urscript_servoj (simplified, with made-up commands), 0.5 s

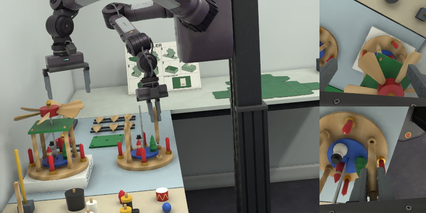R joints 87 13 -113 124 -56 -16 90, 242 47 139, -7 25 -97, -97 -26 0, 14. L joints 128 44 -130 98 -75 25 69, 505 271 320, 0 0 -100, 93 36 0, 110. Torso joints 785. Base. Camera 234 1754 649, -1 -96 -26, -100 3 -9
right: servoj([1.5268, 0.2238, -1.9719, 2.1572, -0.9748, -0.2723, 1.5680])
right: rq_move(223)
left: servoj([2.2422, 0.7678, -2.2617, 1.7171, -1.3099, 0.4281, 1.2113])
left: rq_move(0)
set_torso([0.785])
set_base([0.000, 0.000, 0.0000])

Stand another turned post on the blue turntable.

right: servoj([1.4854, 0.2308, -2.0096, 2.1263, -0.9333, -0.3064, 1.5132])
right: rq_move(255)
set_base([0.000, 0.000, -0.0003])
